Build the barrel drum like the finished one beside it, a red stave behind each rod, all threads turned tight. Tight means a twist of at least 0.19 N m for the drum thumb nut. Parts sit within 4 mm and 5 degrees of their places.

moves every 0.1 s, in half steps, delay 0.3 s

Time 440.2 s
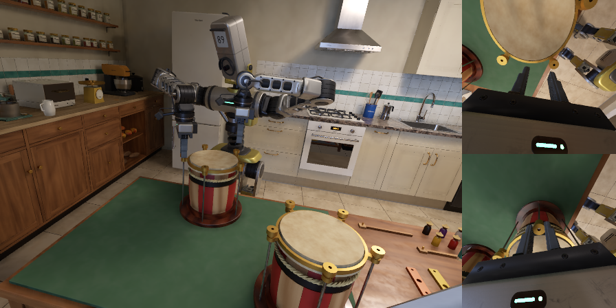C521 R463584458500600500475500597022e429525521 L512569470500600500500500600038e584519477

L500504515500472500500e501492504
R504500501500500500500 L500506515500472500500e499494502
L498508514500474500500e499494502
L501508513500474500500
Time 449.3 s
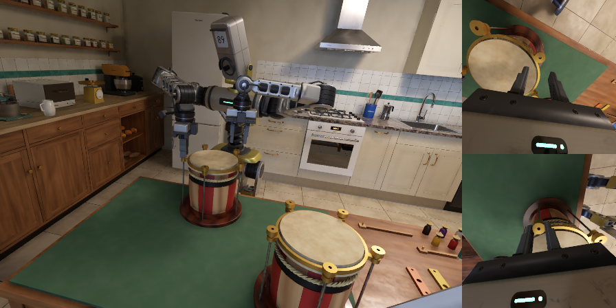C521 R463584458500600500508500600023e429523521 L512572474500600500600500505040e584522476

L500496484500472500500
L500496484500472500500
L502494484500472500500
L502496484500472500500
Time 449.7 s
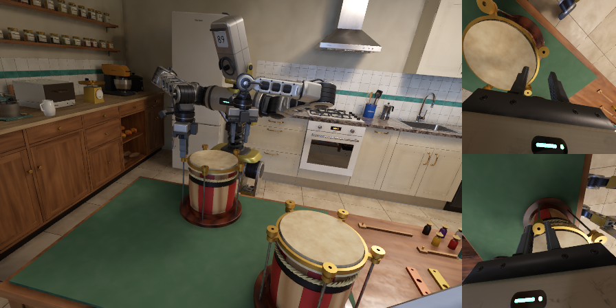C521 R463584458500600500508500600023e429523521 L512570470500600500597500526040e584521476

L500496484500472500500
L500496484500472500500
L500496484500472500500e499492504
L503498482500472500500
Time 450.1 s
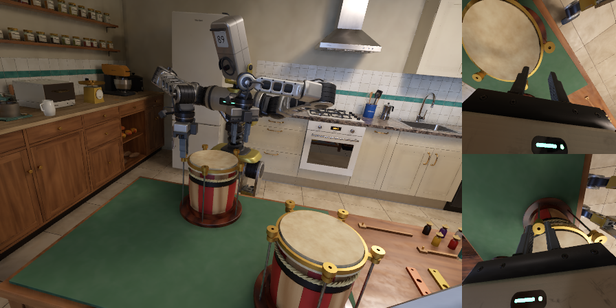C521 R463584458500600500508500600023e429523521 L513570467500600500589500546040e584521476

L501498482498472499500
L501498482498470499500
L500498484500472500500
L503500482500472500500
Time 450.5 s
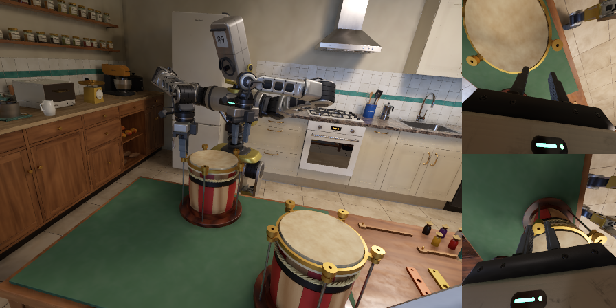C521 R463584458500600500508500600023e429523521 L513569463500600500578500563040e584520476

L502502484500472500500
L500502484500472500500
L500500484500472500500
L500502484500470500500e498492501
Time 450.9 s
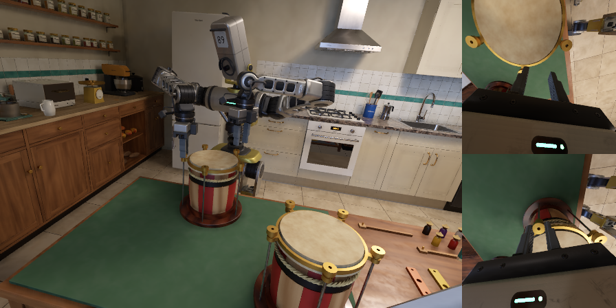C521 R463584458500600500508500600023e429523521 L514569459500600500562500578040e584520476

L502502484500470500500
L502502484500472500500
L502502484500472500497
L500504485500472500500
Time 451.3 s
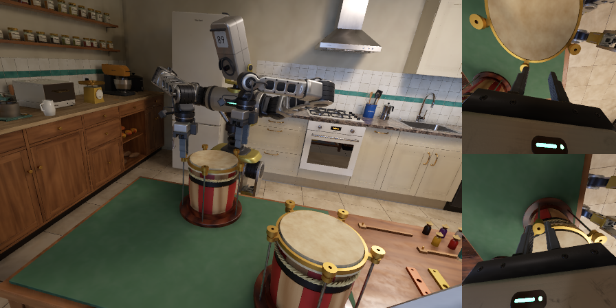C521 R463584458500600500508500600023e429523521 L514569456500600500544500590040e583519476

L500506485500472500500
L502506486500472500500
L501506488500472500500
L501506488500470500500
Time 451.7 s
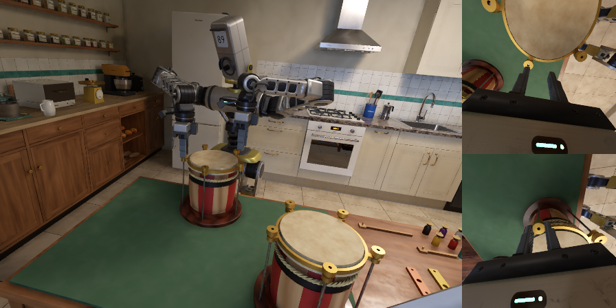C521 R463584458500600500508500600023e429523521 L514570452500600500524500597037e582520476

L501506488500470500500e498494501
L501508490500472500500
L500508492500472500500
L500508492500472500500
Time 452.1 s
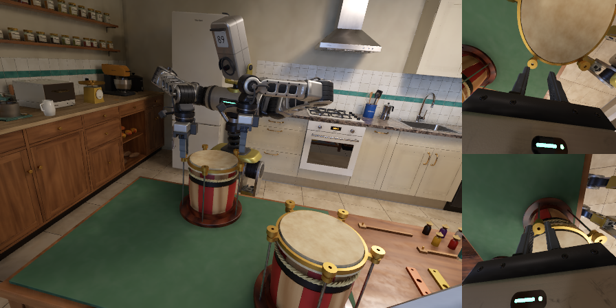C521 R463584458500600500508500600023e429523521 L515571450500600500503500600037e582519476

L500508492500470500500
L500510492500470500500
L500516494500472500500
L501526496498472499500
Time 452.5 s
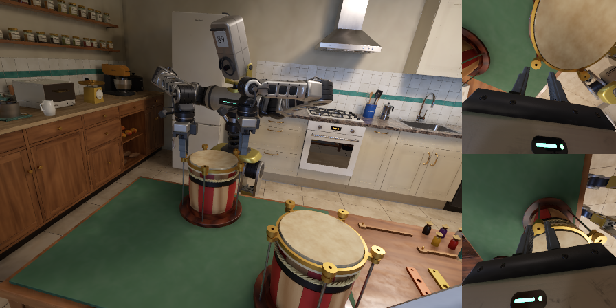C521 R463584458500600500508500600023e429523521 L515573448500600500482500598037e581520476

L501526498498478499500
hold
hold
hold
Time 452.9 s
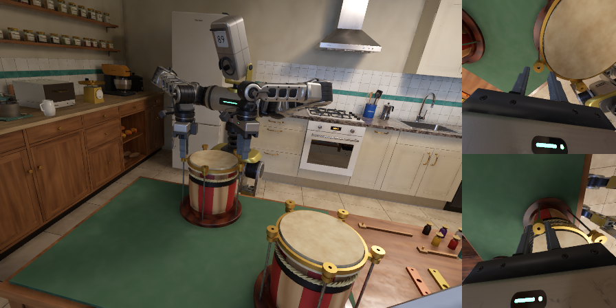C521 R463584458500600500508500600023e429523521 L515576447500600500463500593037e581521475

L500512500
L500524500e500504500
L502530501502502501500e501506498
L500526500
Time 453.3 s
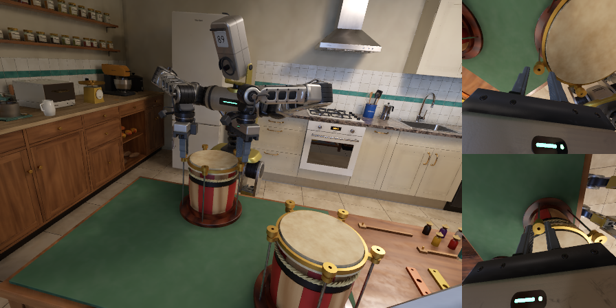C521 R463584458500600500508500600023e429523521 L515579446500600499459501591037e581521475

L500518500
hold
hold
L500498500498500499463
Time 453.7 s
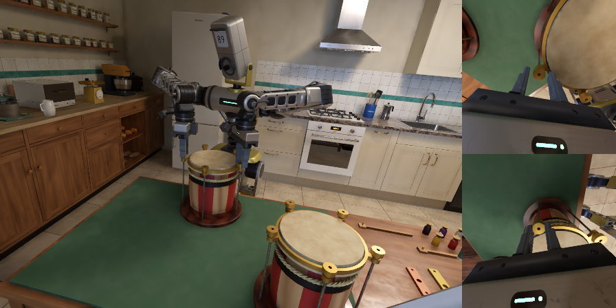C521 R463584458500600500508500600023e429523521 L515584446500600500460500592037e581523474

hold
L500500500500500500500
hold
hold
